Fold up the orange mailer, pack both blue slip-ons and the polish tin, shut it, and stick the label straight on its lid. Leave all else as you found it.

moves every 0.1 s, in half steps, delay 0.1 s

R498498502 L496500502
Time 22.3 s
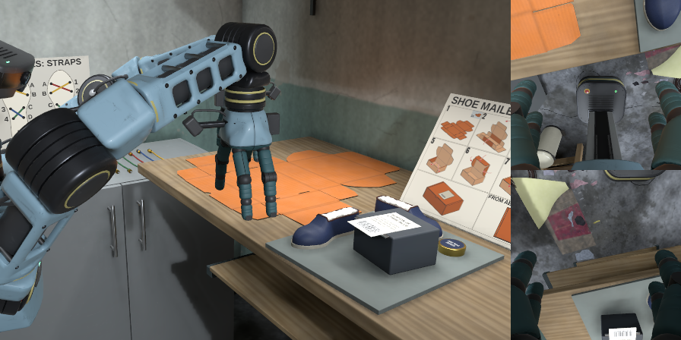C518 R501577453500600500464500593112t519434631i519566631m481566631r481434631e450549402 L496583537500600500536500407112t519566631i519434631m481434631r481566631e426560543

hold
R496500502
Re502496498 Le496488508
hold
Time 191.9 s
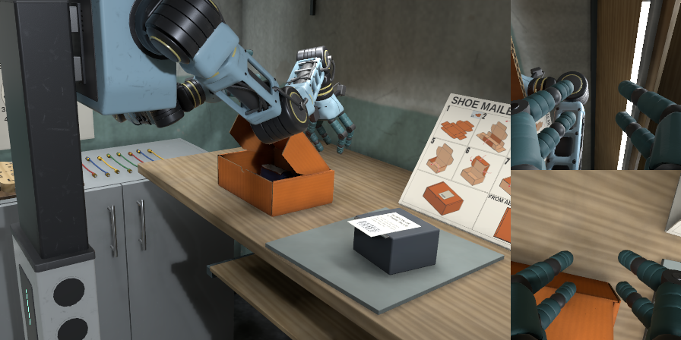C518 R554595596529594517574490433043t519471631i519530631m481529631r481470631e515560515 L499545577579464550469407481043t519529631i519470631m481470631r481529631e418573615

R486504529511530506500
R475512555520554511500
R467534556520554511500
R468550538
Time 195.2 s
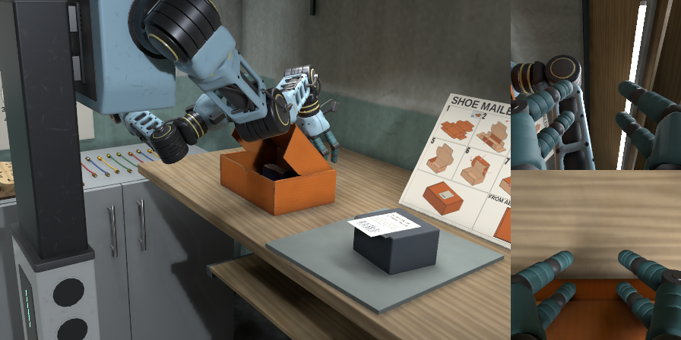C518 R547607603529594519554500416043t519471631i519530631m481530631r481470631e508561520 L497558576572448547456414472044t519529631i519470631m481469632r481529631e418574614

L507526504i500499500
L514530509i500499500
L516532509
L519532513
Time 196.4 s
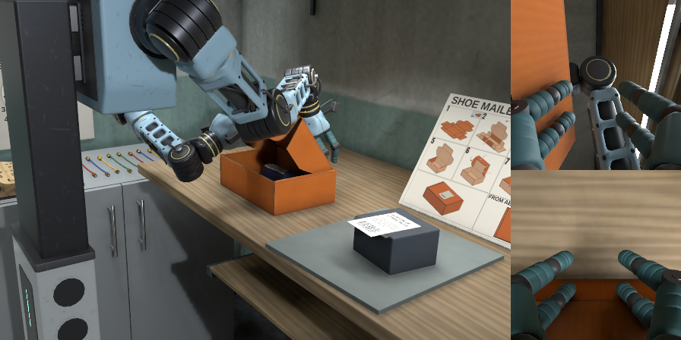C518 R547607603528594519554500416043t519471631i519530631m481529631r481470631e508562520 L506570582574453548460412475044t519529631i519469631m481470631r481529631e420575613

Rm500501501
L501500498500500500500
Lm500499500
L501500498499500502500
L504504501491500514500
L508510507482502530500m500499500
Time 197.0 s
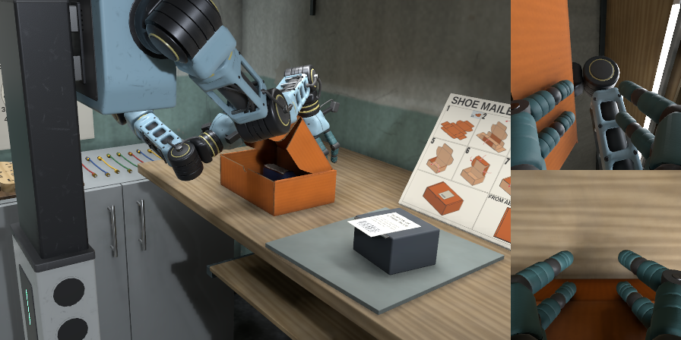C518 R547607603528594519554500416043t519471631i519530631m481530631r481471631e508562520 L507571582575454548461411476043t519529631i519471631m481469631r481529631e420575613

L508516507472502546500m500499500
L505522504465502556500m500499500
R497502497 L500532500460500563500m500496500e480500504
L500540500456500570500i500495501m500494501e487502500
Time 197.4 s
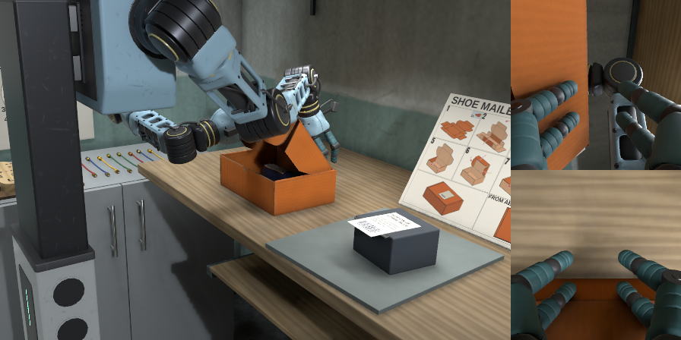C518 R547607603529594519554500416043t519471631i519530631m481530631r481470631e507562520 L508574583583481553484402490038t519529631i519475630m481475630r481529631e417574614

L502550501453500577500i500493501m500492501e497504497
L506556502449500582500i500491501m500490501e509504492
L509552503447500584500i500492501m500491501
L511546504447500584500i500493501m500492501
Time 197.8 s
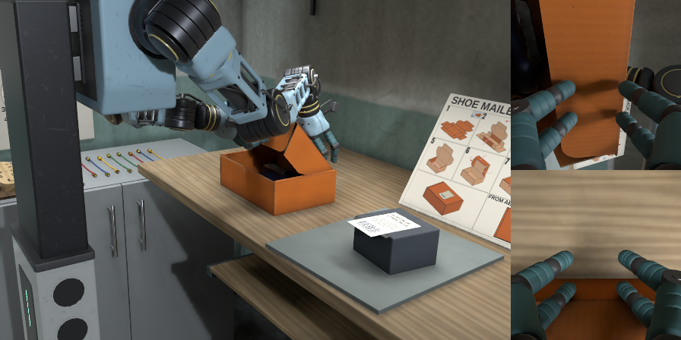C518 R547607603529594519554500416043t519471631i519530631m481530631r481470631e508562520 L508581584582523553519403512041t519529631i519472631m481472630r481530631e415575614

Rm500500499 L509544499453502571500i500497501m500497501
L505550497464502558500i500502500m500502500r500496500
L499552496473502542500m500504500r500497500
Rr500500501 L495552496479500533500i500503500m500504500
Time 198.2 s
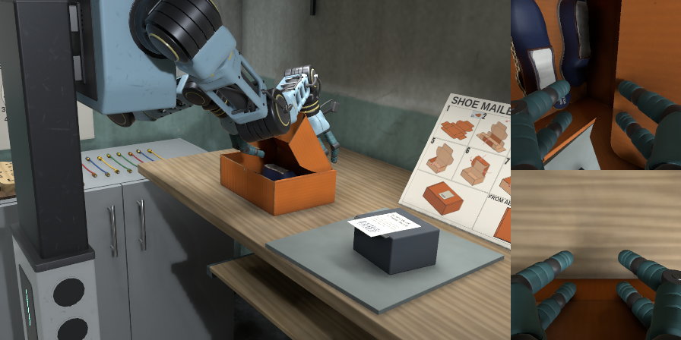C518 R547607603528594519554500416043t519471631i519530631m481530631r481470631e508562520 L509590584564565541555424535047t519529631i519467632m481466631r481529631e420575611

L495540496486500523500t500498500i500504499m500503499r500497499
Lt500501501i500501500m500502500r500501500
Lm500501500
Rm500500501 Lt500502500
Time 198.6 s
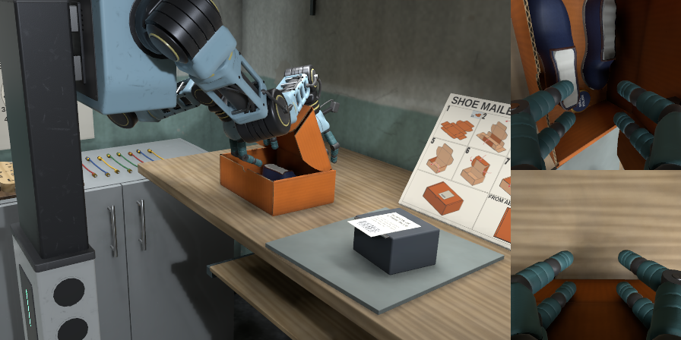C518 R547607603528594519554500416043t519471631i519530631m481530630r481470632e507562520 L509597584554577534565436541042t519528631i519471631m481470631r481527631e421576610

Lr500502500
hold
Rt500489500i500511500m500511500r500489499 L495500496
Rt500477500i500523500m500527499r500473498 L485500489
Rt500468500i500533500m500543496r500457495 L469494479497498503500
Rt500474500i500527499m500542492r500457492 L451486469496498507500r500501501
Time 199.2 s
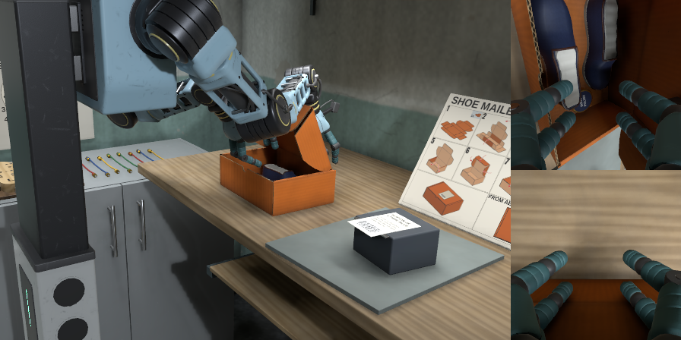C518 R547607603528594518554500416062t519460631i519538632m481539632r481462632e507562520 L508597583554577534566437541044t519530631i519470631m481470631r481530631e421576610

Ri500517499m500520497r500466490 L440468465492498512500r500500501
Rm500501501 L436446464490500518500r500499500
Rm500492504r500492496 L444432471488500517500e529498495
Rr500500501 L461432479491502516500e558470530
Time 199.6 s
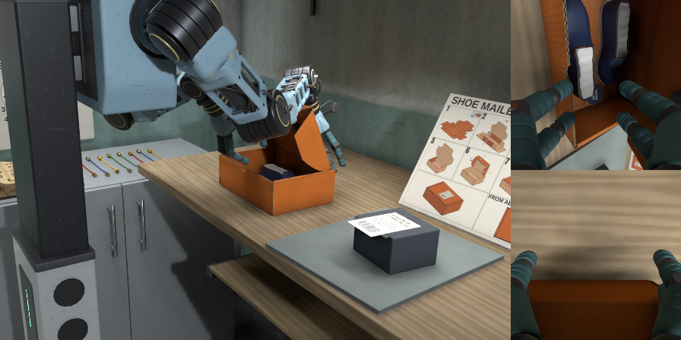C518 R547607603528594518554500416112t518435631i519564631m481574628r481421625e507562520 L501595579550580532568440543044t519530631i519470631m481470631r481530632e420577609

Rr500505503 L480438485492502510500e596406593
Rr500508505 L484448497494500511500e601372616
Rr500511505 L485452506496498511500e582380597
Rr500511505 L484454510496496513500e556408561
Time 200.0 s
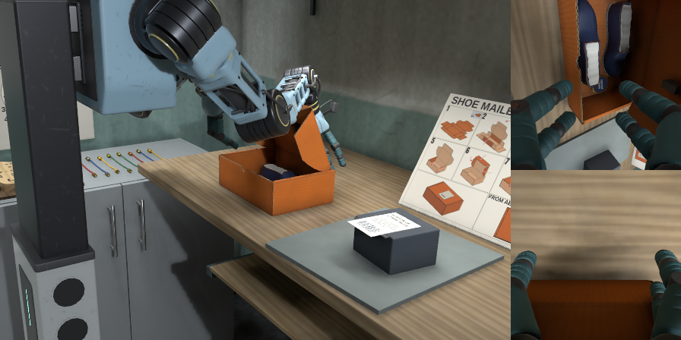C518 R547607603528594518554500416112t518434631i519566631m481567631r481420625e507562520 L495584575545585527572448545044t519530631i519470631m481471631r481529631e432567618

Rr500510504 L486434510494498513500e547410549
L488408517494500511500e544390551
Rr500505502 L492388529e534370558
Rr500504502 L498380544499500504500e511360563
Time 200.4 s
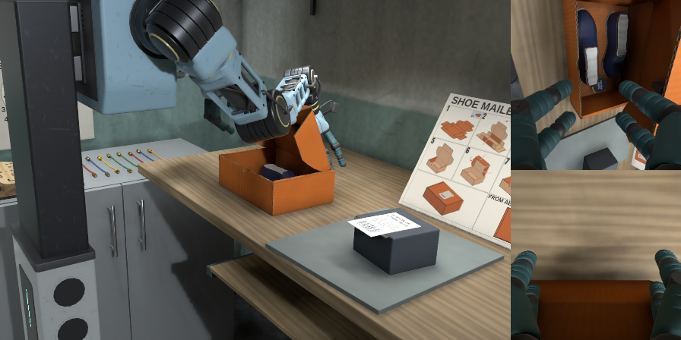C518 R547607603528594518554500416112t518434631i519566631m481567631r481431630e507562520 L493575577540588525575453548044t519530631i519470631m481471631r481529631e440552628

Rr500504501 L510388558503500497500e484358562
Rr500503501 L521402570505498491500e461362554
L533422578508500488500e442380548
L542440583509500486500
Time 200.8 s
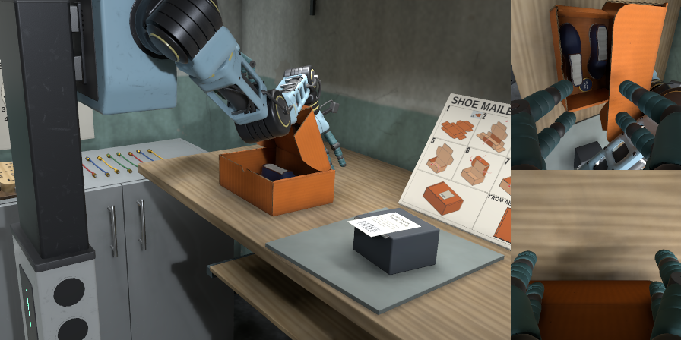C518 R547607603528594518554500416112t518434631i519566631m481567631r481435631e507562520 L494557586540588525575453547044t519530631i519470631m481471631r481529631e440530637

L549460580509500486500
Rr500500499 L553480570509500486500
Rr500499500 L544492551
L527498528504500493500
